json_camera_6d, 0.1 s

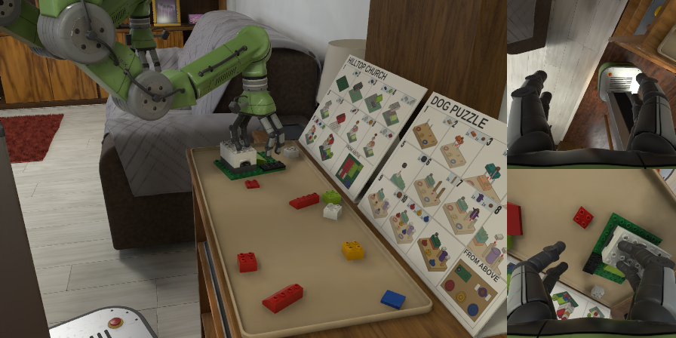R 11 -54 1194, 4 92 38, -79 -20 58, 76, tips 19 -46 146, 18 46 144, -18 49 147, -18 -48 147. L -334 -281 1454, 0 91 41, 56 34 -75, 126, tips 18 74 147, 18 -74 147, -18 -74 147, -18 74 147. Base. Camera 523, 0 -91 -41
{"right": {"position": [0.011, -0.054, 1.194], "rotation": [-0.613, 0.324, -0.721, -0.789, -0.201, 0.580], "gripper": 0.076, "thumb": [0.019, -0.046, 0.146], "index": [0.018, 0.046, 0.144], "middle": [-0.018, 0.049, 0.147], "ring": [-0.018, -0.048, 0.147]}, "left": {"position": [-0.334, -0.281, 1.454], "rotation": [0.826, -0.231, 0.514, 0.564, 0.336, -0.755], "gripper": 0.126, "thumb": [0.018, 0.074, 0.147], "index": [0.018, -0.074, 0.147], "middle": [-0.018, -0.074, 0.147], "ring": [-0.018, 0.074, 0.147]}, "base": [0.000, 0.000, 0.000]}

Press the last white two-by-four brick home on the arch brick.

{"right": {"position": [0.010, -0.063, 1.190], "rotation": [-0.611, 0.321, -0.724, -0.788, -0.162, 0.594], "gripper": 0.076, "thumb": [0.019, -0.046, 0.146], "index": [0.018, 0.046, 0.146], "middle": [-0.018, 0.047, 0.148], "ring": [-0.018, -0.048, 0.147]}, "left": {"position": [-0.331, -0.281, 1.455], "rotation": [0.826, -0.227, 0.516, 0.564, 0.337, -0.754], "gripper": 0.126, "thumb": [0.018, 0.074, 0.147], "index": [0.018, -0.074, 0.147], "middle": [-0.018, -0.074, 0.147], "ring": [-0.018, 0.074, 0.147]}, "base": [0.000, 0.000, -0.001]}
